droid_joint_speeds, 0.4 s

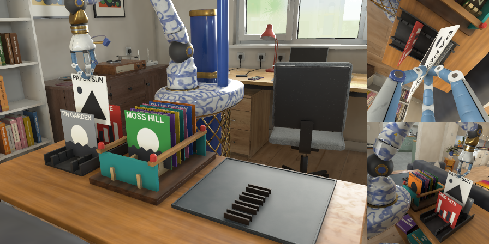R joints 10 22 -9 93 2 68 -19, 494 -137 331, -5 -1 -100, 100 -1 -5, 0, tips 0 -10 146, 7 4 145, -5 4 146. Torso joints 541. Base. Camera 1295 792 502, -80 -52 -30, -53 85 -4

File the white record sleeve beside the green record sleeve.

[-0.22, 0.06, 0.08, -0.58, 0.00, 0.52, 0.33, 1.00, 0.000, 0.000, 0.000, 0.000, 0.000, 0.000, 0.000, 0.000, 0.000, 0.000, 0.000, 0.000, 0.000]
